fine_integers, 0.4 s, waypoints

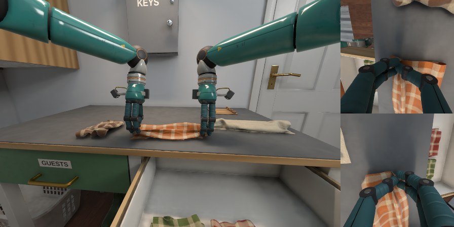R 574 -75 206, -24 1 -97, -97 1 24, 0, tips 0 -5 146, 12 5 147, -12 5 148. L 556 155 208, -24 0 -97, 97 0 -24, 0, tips 0 4 142, 12 -3 143, -12 -6 144. Base. Head 5 15. Camera 192 8 362, 96 8 -26, 9 -100 0
57367,-7471,20594,20870,-21088,-2596,0,0,-545,14579,1151,512,14699,-1152,522,14750,55555,15460,20794,-20950,-20904,2505,0,0,408,14170,1152,-333,14336,-1151,-624,14424,0,0,0,874,2605

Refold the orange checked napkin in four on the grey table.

57490,-7358,20378,20951,-21164,-2482,0,0,2099,12956,1151,-1588,13539,-1152,-1754,13491,55667,15481,20488,-21018,-20979,2358,0,0,-1160,13247,1152,781,13762,-1152,746,13727,-4,12,1,874,2613
